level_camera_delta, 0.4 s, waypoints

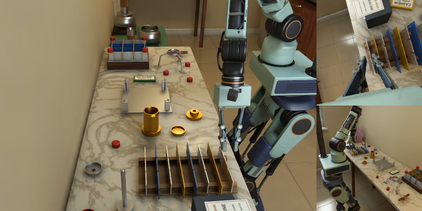R 224 584 726, 2 95 -31, -100 0 -5, 22. Base. Camera 704, 1 53 85, 100 -1 0

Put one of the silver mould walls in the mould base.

R500517500500499500500 B500500500
